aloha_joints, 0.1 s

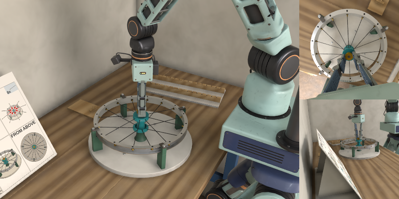R joints -59 31 -52 127 38 40 125, 394 90 141, -1 -1 -100, 57 -82 0, 27. Torso joints 358. Base. Camera -100 918 752, 42 -75 -51, -86 -50 3
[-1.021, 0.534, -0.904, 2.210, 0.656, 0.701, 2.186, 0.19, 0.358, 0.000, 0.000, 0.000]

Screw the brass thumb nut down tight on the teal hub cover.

[-1.032, 0.534, -0.910, 2.214, 0.655, 0.693, 2.199, 0.01, 0.358, 0.000, 0.000, 0.000]
